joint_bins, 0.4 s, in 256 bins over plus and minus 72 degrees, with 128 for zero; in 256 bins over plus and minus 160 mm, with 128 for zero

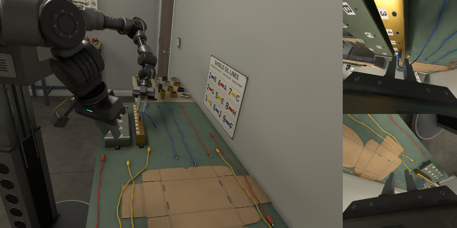R joints 122 66 -123 125 -56 13 81, 443 -324 1189, 14 38 -91, -94 34 0, 26. L joints 81 53 -122 112 -19 9 -128, 425 187 1009, 1 -71 -71, 100 2 -1, 19. Torso joints 922. Base. Camera 610 -804 1496, -3 90 -44, 99 8 9

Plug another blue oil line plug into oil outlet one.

128 128 128 127 128 129 128 60 139 125 133 133 118 125 183 62 126 128 128 128
